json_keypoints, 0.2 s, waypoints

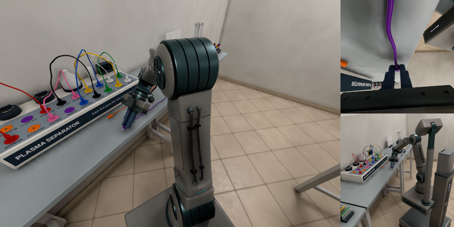R 418 91 30, -33 67 -67, -88 -47 -4, 11. Base. Camera -3 110 452, 64 -35 -69, -49 -87 0
{"arm": {"points": [458.2, 10.5, 110.2, 432.2, 98.0, 30.7, 404.7, 83.2, 29.6]}, "base": [0.0, 0.0, 0.000]}

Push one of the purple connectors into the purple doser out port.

{"arm": {"points": [438.4, 55.6, 139.5, 410.7, 133.9, 52.3, 394.3, 122.7, 49.7]}}
